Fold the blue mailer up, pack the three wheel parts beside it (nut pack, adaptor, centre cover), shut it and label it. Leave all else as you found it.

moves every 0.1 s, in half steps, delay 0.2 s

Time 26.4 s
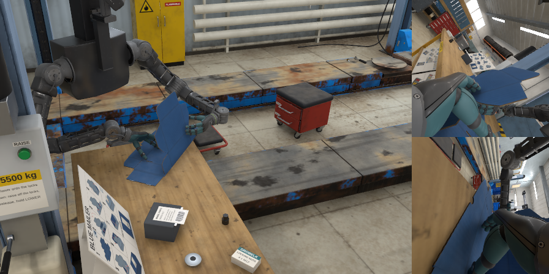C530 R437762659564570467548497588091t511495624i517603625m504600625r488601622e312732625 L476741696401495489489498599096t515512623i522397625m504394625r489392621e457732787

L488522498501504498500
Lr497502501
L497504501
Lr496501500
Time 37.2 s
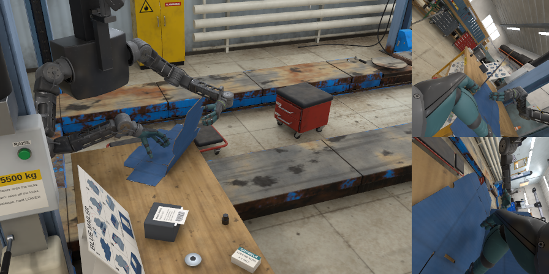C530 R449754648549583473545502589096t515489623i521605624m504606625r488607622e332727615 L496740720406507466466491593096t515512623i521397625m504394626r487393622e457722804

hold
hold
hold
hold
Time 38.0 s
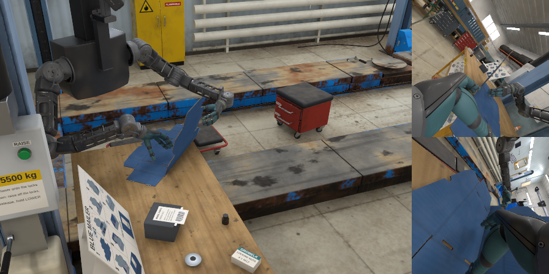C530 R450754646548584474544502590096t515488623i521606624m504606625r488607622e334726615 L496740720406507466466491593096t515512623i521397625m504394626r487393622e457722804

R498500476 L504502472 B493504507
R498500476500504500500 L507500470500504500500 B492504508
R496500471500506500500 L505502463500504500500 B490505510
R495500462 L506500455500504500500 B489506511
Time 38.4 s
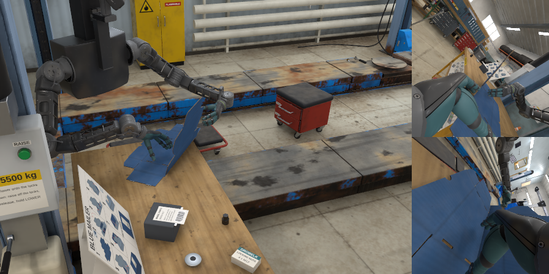C530 R450754646547584474544502590096t515488623i521606624m504606625r488607622e333725616 L496740720406507466466491593096t515512623i521397625m504394626r487393622e457723804

R494502459500504500500 L506500453500504500500 B488506512
R495502460500506500500 L508500450500504500500 B487506512
R493500455500506500500 L507500445500504500500 B487508513
R491500454500506500500 L507500445500506500500 B487508514
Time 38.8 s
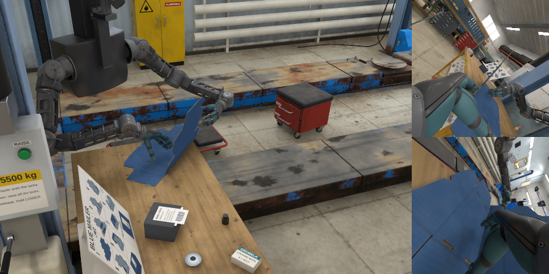C530 R450754646548584474545503589096t515488623i521606624m504606625r488607622e332724618 L496740720406507466465491593096t515512623i521397625m504394626r487393622e457725805

R495500456500506500500 L510500444500506500500 B486508514
R492500452500506500500 L504502442500504500500 B486508514
R491500454500504500500 L504500444500504500500 B487508513
R491500456500504500500 L505500446500506500500 B488508513
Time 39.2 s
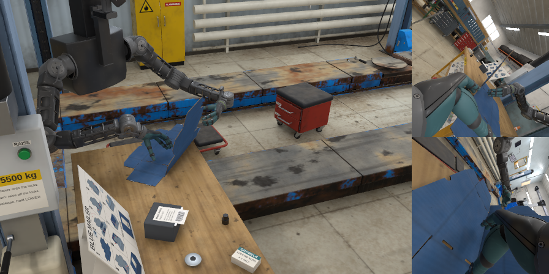C530 R450754646547584474545502589096t515488623i521606624m504606625r488607622e331721621 L496740720406506466466491593096t515512623i521397625m504394626r487393622e456727805

R494500457498506499500 L508500448 B488508513
R493500461500506500500 L505500451501504498500 B489507512
R492502465500504500500 L502500458501504498500 B490506510
R495500468 L504500461500504500500 B491506509
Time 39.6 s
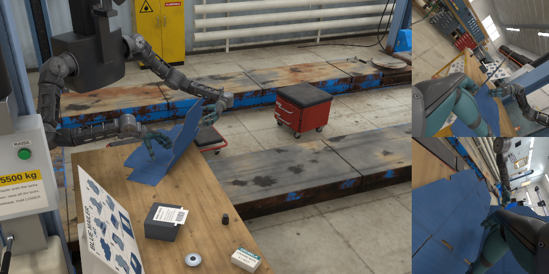C530 R450754646547584474545503589096t515488623i521606624m504606625r488607622e331719624 L496740720406507466465491593096t515512623i521397625m504394626r487393622e456727804

R496498471500504500500 L504500465 B492506508
R497500478 L503500475500502500500 B494504507
R497502486500502500500 L501500481 B496503505
R498500489 L499500485 B497502503
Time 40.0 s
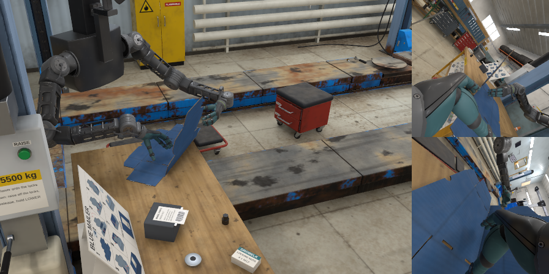C530 R450754646548584474545503589096t515488623i521606624m504606625r488607622e330718626 L496740720406507466465491593096t515512623i521397625m504394626r487393622e456726804

R501498492 L503500492
hold
L500500500
hold
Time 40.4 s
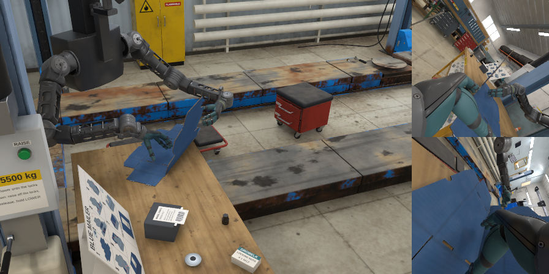C530 R450754646548584474544503590096t515488623i521606624m504606625r488607622e330717627 L495740720406507466465491593096t515512623i521397625m504394626r487393622e456726804

hold
R502502501505498510500 L453510513491496490500
R504502501510496521500 L408520526482492480500
R503506503513496524500 L386526533478490479500
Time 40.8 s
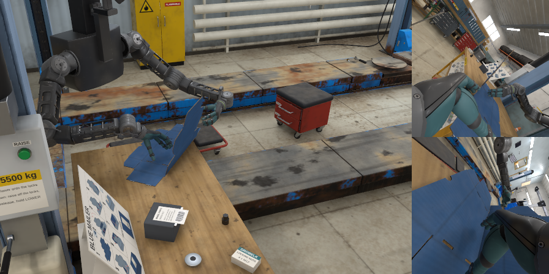C530 R450754645545585475544503590096t515488623i521606624m504606625r488607622e332717627 L492741720407509464464495593096t515512623i521397625m504394626r487393621e452728807

R503508503512496526500 L387522529480490480500
R508508503512496526500 L392520527481488482500
R510508502512496526500 L392520527481488482500
R506512502510498525500 L390522528481488482500
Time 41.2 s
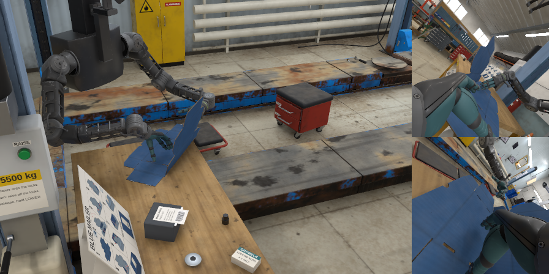C530 R450756646529594485541502591096t515488623i521606624m504606625r488607622e341716627 L468746726413517455457515589096t515512623i521397625m504394626r487393621e430737824

R506512502510498525500 L390522528483488483500
R506512500510496525500 L390522528485488484500
R507512498509496522500 L392522522485486482500e383484534
R503514497505500515500 L400528495486486480500
